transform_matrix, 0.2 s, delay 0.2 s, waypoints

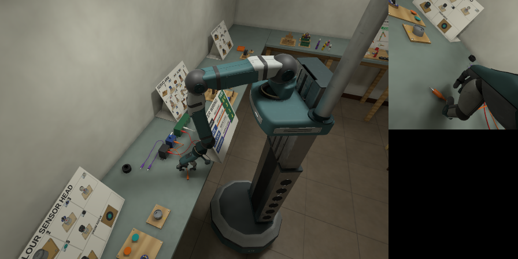R 453 64 39, 0 7 -100, 100 3 0, 15, tips 17 26 106, 17 68 108, 7 44 74. Base. Camera 430 766 1043, -2 -72 -70, -100 3 0
matrix: -0.026 1.000 -0.002 0.453 0.997 0.027 0.067 0.064 0.067 0.000 -0.998 0.039; gripper: 0.015; thumb: 0.017 0.026 0.106; index: 0.017 0.068 0.108; middle: 0.007 0.044 0.074
base: 0.000 0.000 0.000

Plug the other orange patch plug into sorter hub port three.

matrix: -0.075 0.997 -0.007 0.450 0.995 0.076 0.067 0.086 0.067 -0.002 -0.998 0.007; thumb: 0.017 0.025 0.106
base: 0.000 0.000 0.001
